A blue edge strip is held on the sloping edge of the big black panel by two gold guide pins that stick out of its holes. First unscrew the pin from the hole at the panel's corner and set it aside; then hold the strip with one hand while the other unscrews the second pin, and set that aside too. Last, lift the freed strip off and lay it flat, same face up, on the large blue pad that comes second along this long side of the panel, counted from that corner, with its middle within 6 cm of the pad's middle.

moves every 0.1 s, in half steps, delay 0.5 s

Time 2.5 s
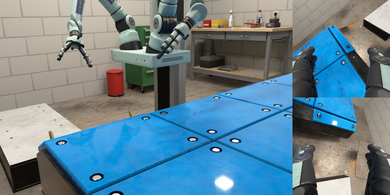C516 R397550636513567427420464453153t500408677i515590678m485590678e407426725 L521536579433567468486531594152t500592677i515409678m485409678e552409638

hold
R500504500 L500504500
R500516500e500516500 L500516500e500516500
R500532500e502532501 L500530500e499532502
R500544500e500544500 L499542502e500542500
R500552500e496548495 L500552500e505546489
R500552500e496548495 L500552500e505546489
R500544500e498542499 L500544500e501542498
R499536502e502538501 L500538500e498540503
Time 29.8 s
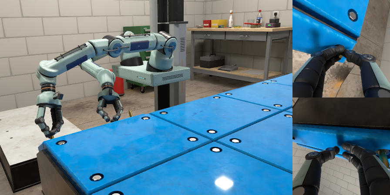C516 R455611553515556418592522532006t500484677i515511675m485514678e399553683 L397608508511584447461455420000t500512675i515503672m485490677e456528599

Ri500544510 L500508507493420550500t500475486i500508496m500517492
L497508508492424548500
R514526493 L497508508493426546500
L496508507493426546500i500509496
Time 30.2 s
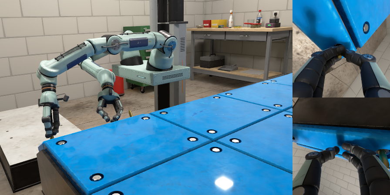C516 R455611553515556418592522532006t500484677i515510675m485514678e399553683 L397608508511584447522446419000t500510674i515503671m485494675e453527602

L495508504492426548500
L493506503492426548500
L492506502492426548500
L490506501490428547500
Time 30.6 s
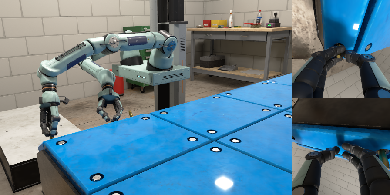C516 R455611553515556418592522532006t500484677i515510675m485514678e399553683 L398608508512584447577459452000t500509674i515503672m485496675e452526604

L491506499489428548500t500475486i500508496
L491504496489426548500
L489504495489426548500m500512494
L490502493489428548500
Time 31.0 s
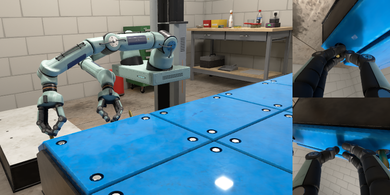C516 R455611553515556418592522532006t500484677i515511675m485514678e399553683 L398608509512585448599488504000t500509674i515505671m485499674e451526605

Ri500544509 L491500492489428548500
L492500490489428548500
R513526495 L493500488489428548500
R514526493 L495498487489426548500
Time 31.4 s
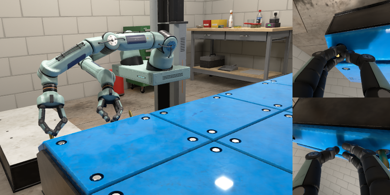C516 R455611553515556418592522532006t500484677i515511675m485514678e399553684 L398608510513584448581521554000t500509674i515504672m485500673e449526607

L497496486490426547500i500509496
L500496486489426548500
L503496485489426548500
L504496486489424548500t500474486i500509495
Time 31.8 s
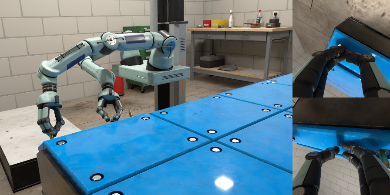C516 R454611553515556418592522532007t500484677i515511675m485514678e399553684 L397609511512585448532546583000t500509674i515504672m485501673e448526608

L507496486489422548500m500511494
L509496487488422547500
L511496488488422547500t500474485i500509495m500512494
L512498489489420548500
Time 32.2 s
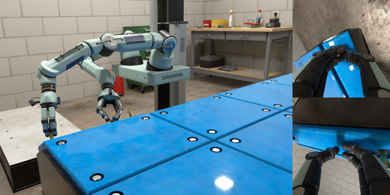C516 R454611553515556418592522532007t500484677i515512675m485514678e399553684 L396609511512585448468552579000t500509674i515505672m485501673e448528608

L514498490489420548500t500473485
L514500493489420548500i500509495
Re513522495 L516500494489422548500m500512493e489492517
Ri500542509 L515502496491420549500t500472484e485498519
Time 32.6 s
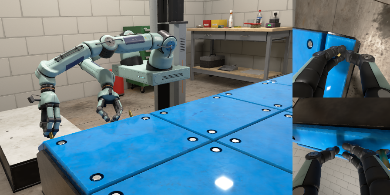C516 R454611553515556418592522532007t500484677i515512675m485514678e399553684 L395609510511585448417537542000t500509675i515505672m485501674e448530608

Re512520496 L517502497492420548500i500509495e487508520
Ri500542510e511520498 L514504497493428543500t500475487i500505497m500509495e491512513
L509504497494440534500t500489494i500492502m500496500
L509504497497460522500t500505499i500480505m500484503
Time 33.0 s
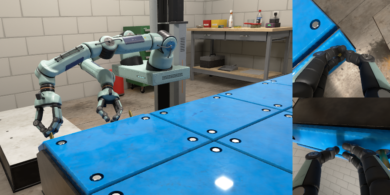C516 R454611553515556418592522532007t500484677i515511675m485514678e399553684 L395608509511584447401505487000t500510676i515506672m485501674e447531609

Lt500509501i500479506m500480505
L508504498501494503500t500509501i500477506m500477505
L508508498i500477507m500476506
Li500475507m500475506
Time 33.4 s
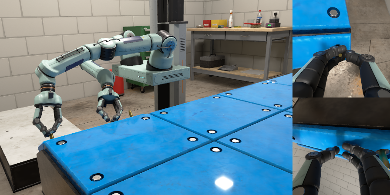C516 R455611553515556418592522532006t500484677i515511675m485514678e399553683 L395607509511584447423474442000t500511676i515505672m485502674e446534610

L510510499i500476507m500477506
Li500492502m500494502
Li500504499m500506499
R514526493 L498502499i500508498m500510498
